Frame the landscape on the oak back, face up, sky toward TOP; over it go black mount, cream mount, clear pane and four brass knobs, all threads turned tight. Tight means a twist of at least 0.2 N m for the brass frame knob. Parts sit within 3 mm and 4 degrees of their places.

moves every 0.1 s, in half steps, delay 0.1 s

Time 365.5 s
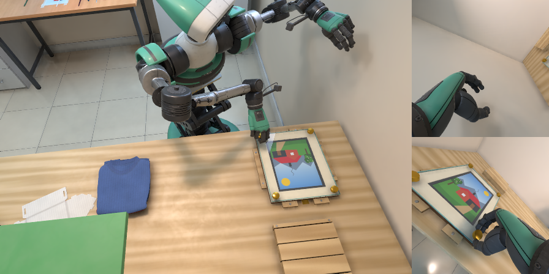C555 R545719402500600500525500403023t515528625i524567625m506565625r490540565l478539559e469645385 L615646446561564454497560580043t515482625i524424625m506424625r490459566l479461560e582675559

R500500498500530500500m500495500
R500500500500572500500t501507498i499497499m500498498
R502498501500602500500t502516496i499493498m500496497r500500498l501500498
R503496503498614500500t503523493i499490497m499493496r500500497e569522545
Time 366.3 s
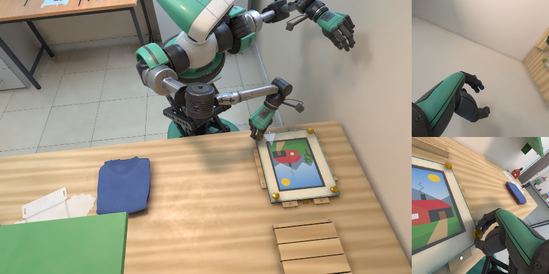C555 R545720403499600501421500439016t513532624i524564624m506561624r490540562l479539556e487654395 L615646446561564454497560580043t515482625i524424625m506424625r490459566l479461560e582675559

R501494498498618499500r500500497l500501498e519506520
R501494498498616499500l500500498
R501496498500616500500e490534486
R500496498500616500500t504520493i499489497r500501498l500501498
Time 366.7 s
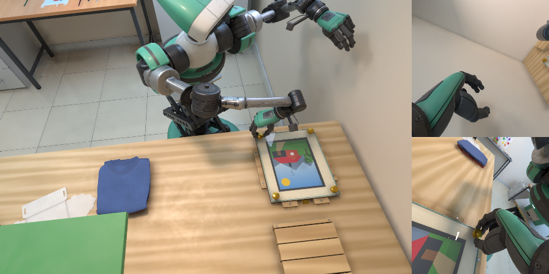C555 R546720403500600500402500519016t514532624i523565625m506561624r490540559l479540554e491657399 L615646446561564454497560580043t515482625i524424625m506424625r490459566l479461560e582674559

R500496498500616500500
R498496499500616498500
R498496499500618498500m500492497r500501498l500501499
R498496499500618500500
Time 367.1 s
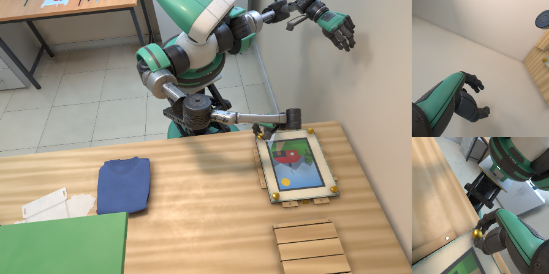C555 R546720402500600499448500585016t514532624i524564625m506560624r490541558l478541552e483662390 L615646445561564454497560580043t515482625i524424625m506424625r490459566l479461560e582675559

R498496500502616500500
R496496501501616498500t504521492r500502499
R495496503500616498500
R495496503500616498500
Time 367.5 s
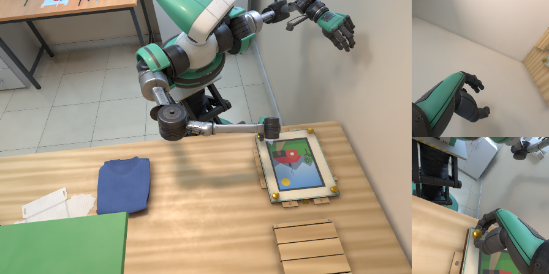C555 R546720402499600500529501596016t513532624i524564625m506561624r490542556l478541551e464661379 L615646445561564454497560580043t515482625i524424625m506424625r490459566l479461560e582675559

R497498503500610498500
R497498503500602498500e446414505
R497498503500588498500e478382526 Le499496502
R497498503500552498500
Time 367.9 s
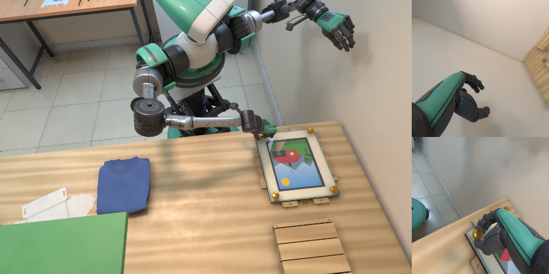C555 R545720402499600500587501549016t513532624i524564625m506561624r490543556l478541551e448650376 L615646445561564454497560580043t515482625i524424625m506424625r490459566l479461560e582675559

R497498503500518498500
R499498502
hold
Rt504515495i499493498m500495498
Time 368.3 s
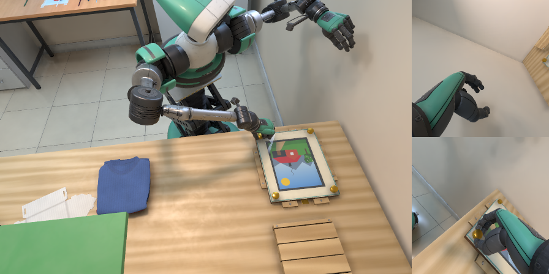C555 R545720402500600500594500535015t513532624i524564625m506561624r490543556l478541551e447640379 L615646445561565454497560580043t515482625i524424625m506424625r490459566l479461560e582674559

Rt501504499i500498499m500498499
R499498504500490500500t500499500i500501500m500501500
R501496504500460500500t500499500i500501500m500501500
R501496504500430500500t500499500i500502500m500502500
R500496502500408500500t500499500i500503500m500502500
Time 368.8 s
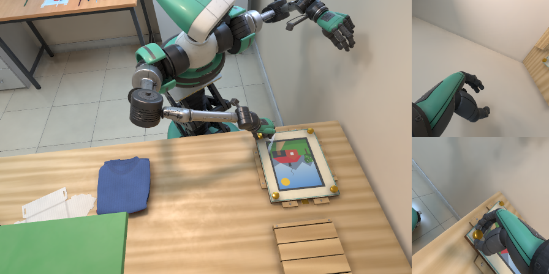C555 R545720402500600500591500541019t513530624i524565625m506562625r490543556l478541551e447644378 L615646446561564454497560580043t515482625i524424625m506424625r490459566l479461560e582674559

R502496501500394500500t500498499i500504500m500504500
R502496501502386500500i500501500
R502498501502384500500i500499500m500502500
R500498502500384500500t500498500m500501500r500499501l500500501
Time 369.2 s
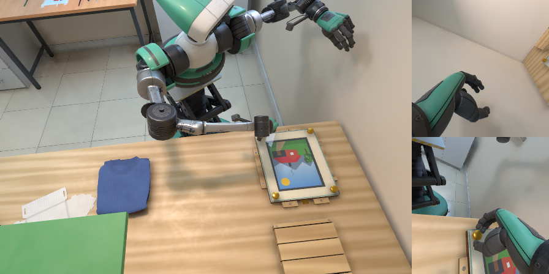C555 R545719402500600500536500593026t513527624i524569625m506566625r490543556l478541551e459658378 L615646446561564454497560580043t515482625i524424625m506424625r490459566l479461560e582674559

R500500500498384500500t501499500m500501500r500498504
R500500500498384500500t501499501i500501501m500502501l501498505e598496563
R500500502499382502500t502499501r500498507l501499503
R500498500496382501500l501497504e568504558
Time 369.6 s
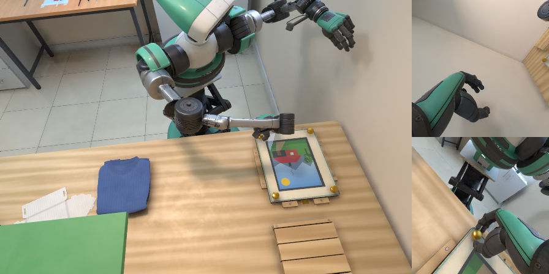C555 R546719403501600501454499589027t514525624i524567625m506567625r490541559l478541553e479661387 L615646445561564454497560580043t515482625i524424625m506424625r490459566l479461560e582674559

R500498500496384501500i500501500r500499504l501498503e549490550
R500500498496384501500r500500502e535466541
R497498497496384501500r500500502l500500502
R497498497498384500500
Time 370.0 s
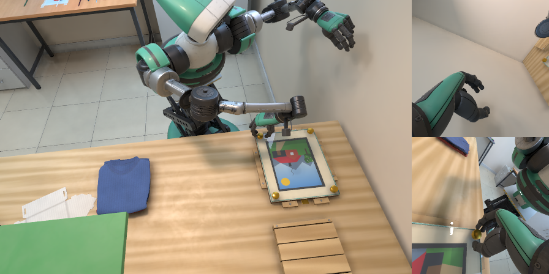C555 R546719403500600501403500525029t515525624i524569625m506568626r490540564l479538558e491659398 L615646445561564454497560580043t515482625i524424625m506424625r490459566l479461560e582674559

R498500499500384500500e484488485
R498500499500384500500l500501501e472506470
R500500498500384498500e466480469
R500498498500384498500e459440477
